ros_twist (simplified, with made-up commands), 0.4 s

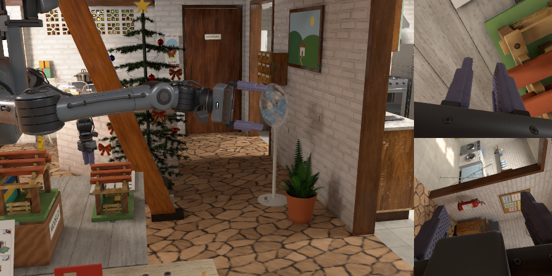R 754 -559 1499, 87 -49 -10, 3 -14 99, 94. L 288 666 1022, 4 4 -100, 72 -70 0, 28. Base. Camera 347 -1550 1692, 25 94 -25, 97 -26 -1

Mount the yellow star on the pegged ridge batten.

right_twist: {linear: {x: 0.000, y: 0.000, z: 0.000}, angular: {x: 0.00, y: 0.00, z: 0.00}}
right_gripper: {position: 0.094}
left_twist: {linear: {x: -0.082, y: 0.099, z: -0.080}, angular: {x: 0.00, y: 0.00, z: 0.67}}
left_gripper: {position: 0.028}
cmd_vel: {linear: {x: 0.000, y: 0.000}, angular: {z: 0.000}}
